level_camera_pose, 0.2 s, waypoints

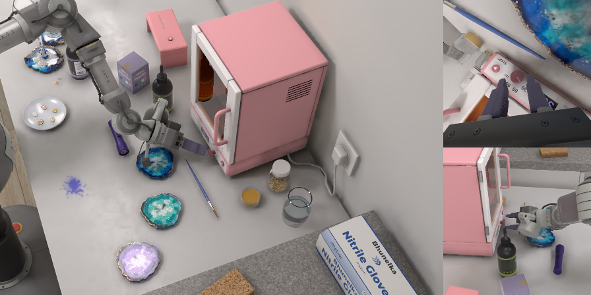R 7 1407 1033, 89 45 -5, -32 71 63, 33. Camera 1455, 4 80 59, 100 -5 0
R502852508589545495468571563033

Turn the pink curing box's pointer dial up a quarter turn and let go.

R506854508589545495468571563033
